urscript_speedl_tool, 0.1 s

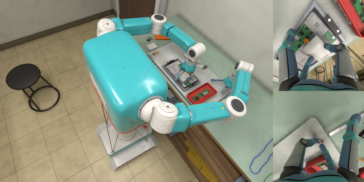R 583 858 539, 1 100 -2, -74 0 -67, 11, tips 0 -12 123, 92 0 112, 0 13 124, -96 0 108. L 334 825 627, -1 100 0, 52 0 -85, 43, tips 0 28 123, 76 0 121, 0 -29 124, -78 0 121. Base. Camera 889, 2 85 52, 100 -3 0

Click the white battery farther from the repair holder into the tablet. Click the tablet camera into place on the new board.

speedl(in_tool([0.002, -0.004, 0.008, 0.00, 0.00, 0.00]), a=5) # right
rq_move(254) # right
set_thumb([0.000, 0.015, 0.000]) # right
set_index([0.000, 0.000, 0.000]) # right
set_middle([0.000, 0.000, 0.000]) # right
set_ring([0.000, 0.000, 0.000]) # right
speedl(in_tool([0.000, 0.000, 0.000, 0.00, 0.00, 0.00]), a=5) # left
rq_move(198) # left
set_thumb([0.000, 0.000, 0.000]) # left
set_index([0.000, 0.000, 0.000]) # left
set_middle([0.000, 0.000, 0.000]) # left
set_ring([0.000, 0.000, 0.000]) # left
set_base([0.000, 0.000, 0.00])
